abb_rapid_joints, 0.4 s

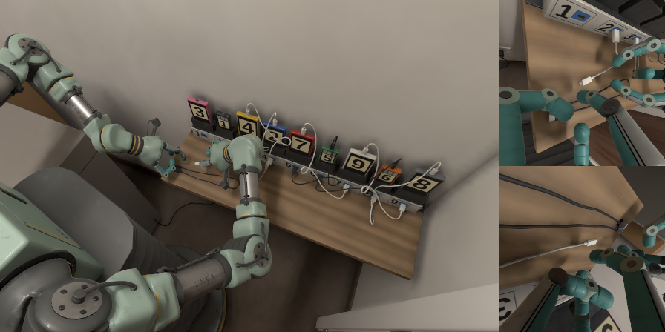R joints 40 19 -48 80 100 -88 -37, 500 3 843, -6 64 -76, -14 75 65, 31, tips 0 28 102, 18 10 146, -18 11 146. L joints 79 36 -132 120 9 -50 -72, 449 85 847, 49 -47 -73, 53 -50 68, 10, tips 0 0 147, 16 -10 108, -17 -10 109. Torso joints 448. Base. Camera 197 -426 1705, 36 31 -88, 58 -81 -5
T_ROB_R: MoveAbsJ [40.0,18.7,-47.7,79.8,99.7,-88.1,-37.0], vmax, fine, tool0;
T_ROB_R: g_MoveTo 30.6;
T_ROB_R: Set_thumb [0.0,28.1,102.1];
T_ROB_R: Set_index [18.2,10.1,146.5];
T_ROB_R: Set_middle [-18.1,10.5,146.4];
T_ROB_L: MoveAbsJ [79.2,36.1,-132.5,119.7,9.5,-50.1,-72.3], vmax, fine, tool0;
T_ROB_L: g_MoveTo 10.0;
T_ROB_L: Set_thumb [0.0,0.4,146.6];
T_ROB_L: Set_index [16.4,-9.5,108.4];
T_ROB_L: Set_middle [-17.0,-10.1,108.6];
Set_torso [448.2];
Set_base [0.0,0.0,0.0];

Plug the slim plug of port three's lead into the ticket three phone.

T_ROB_R: MoveAbsJ [48.3,11.1,-53.2,65.2,109.5,-101.1,-47.9], vmax, fine, tool0;
T_ROB_R: g_MoveTo 30.4;
T_ROB_R: Set_thumb [0.0,28.0,102.2];
T_ROB_R: Set_index [18.0,10.1,146.2];
T_ROB_R: Set_middle [-17.7,10.5,146.2];
T_ROB_L: MoveAbsJ [79.2,36.1,-132.5,119.7,9.5,-50.1,-72.2], vmax, fine, tool0;
T_ROB_L: g_MoveTo 10.3;
T_ROB_L: Set_index [16.5,-9.8,108.9];
T_ROB_L: Set_middle [-16.9,-10.0,108.5];
Set_base [0.2,0.0,0.0];
